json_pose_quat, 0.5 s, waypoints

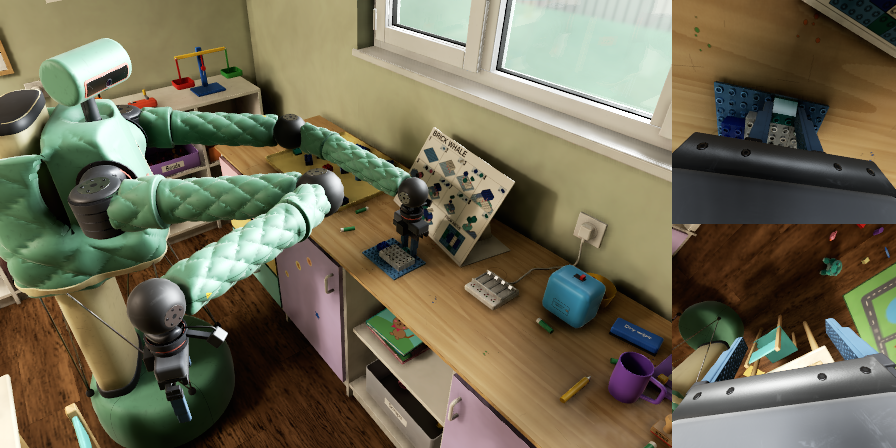R 259 -764 958, 0 0 -100, 0 -100 0, 110. L 901 -251 748, 0 0 -100, 34 -94 0, 30. Camera 420 -1374 1712, 18 79 -58, 97 -24 -3
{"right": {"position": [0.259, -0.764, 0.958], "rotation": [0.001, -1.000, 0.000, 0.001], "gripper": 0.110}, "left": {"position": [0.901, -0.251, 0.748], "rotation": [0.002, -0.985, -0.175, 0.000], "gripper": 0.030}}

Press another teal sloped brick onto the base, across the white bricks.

{"left": {"position": [0.901, -0.251, 0.751], "rotation": [0.002, -0.984, -0.176, -0.001], "gripper": 0.043}}
